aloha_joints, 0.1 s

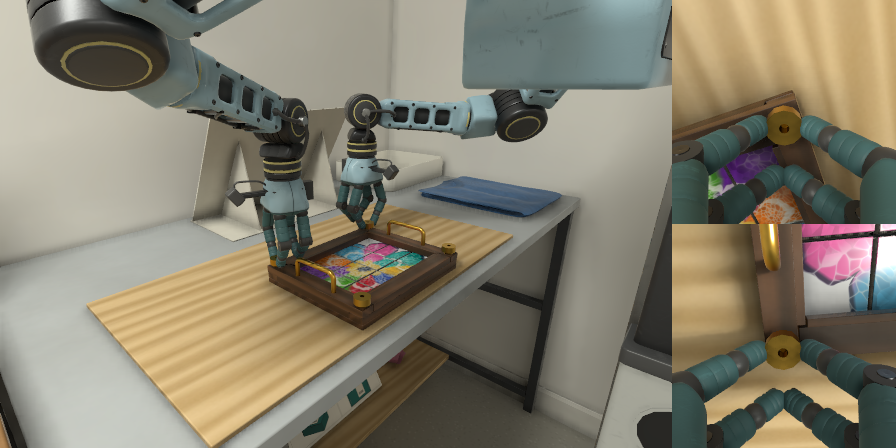R joints 32 27 -53 96 -138 95 143, 437 -121 55, -1 1 -100, 7 100 1, 18, tips 18 -17 130, 19 17 131, -19 6 127, -19 -6 127. L joints 69 34 -101 100 -113 72 52, 412 102 56, 0 0 -100, 94 -34 0, 18, tips 19 17 131, 19 -17 131, -19 -6 127, -19 6 127. Torso joints 788. Base. Camera -76 490 332, 65 -68 -34, -72 -69 -1
[1.199, 0.592, -1.761, 1.754, -1.970, 1.248, 0.912, 0.16, 0.019, 0.017, 0.131, 0.019, -0.017, 0.131, -0.019, -0.006, 0.127, -0.019, 0.006, 0.127, 0.567, 0.471, -0.927, 1.669, -2.412, 1.656, 2.502, 0.16, 0.018, -0.017, 0.130, 0.019, 0.017, 0.131, -0.019, 0.006, 0.127, -0.019, -0.006, 0.127, 0.788, 0.000, 0.000, 0.000]

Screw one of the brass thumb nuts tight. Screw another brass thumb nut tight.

[1.194, 0.591, -1.753, 1.750, -1.970, 1.254, 0.904, 0.04, 0.019, 0.016, 0.130, 0.019, -0.015, 0.130, -0.019, -0.006, 0.126, -0.019, 0.006, 0.126, 0.574, 0.474, -0.939, 1.671, -2.413, 1.654, 2.479, 0.04, 0.018, -0.016, 0.130, 0.019, 0.014, 0.130, -0.019, 0.005, 0.126, -0.019, -0.006, 0.126, 0.789, 0.000, 0.000, 0.000]
